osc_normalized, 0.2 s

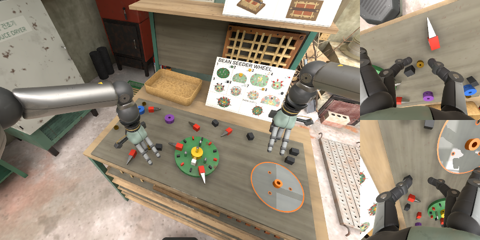R 569 -417 143, 0 0 -100, -96 29 0, 33, tips 0 -26 145, 23 102 129, 0 25 146, -23 101 131. L 534 185 90, 0 1 -100, 67 75 0, 34, tips 0 27 145, 23 -103 129, 0 -25 147, -23 -102 130. Base. Head 0 48. Camera 135 -1 723, 67 0 -75, 0 -100 0

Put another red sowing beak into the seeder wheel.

[0.000, 0.000, 0.000, 0.000, 0.000, 0.000, 0.47, 0.000, 0.000, 0.000, 0.000, 0.000, 0.000, 0.000, 0.000, 0.000, 0.000, 0.000, 0.000, -0.037, 0.187, -0.013, -0.002, -0.012, 0.367, 0.46, 0.000, 0.000, 0.000, 0.000, 0.000, 0.000, 0.000, 0.000, 0.000, 0.000, 0.000, 0.000, 0.000, 0.000, 0.000, 0.000, 0.000]
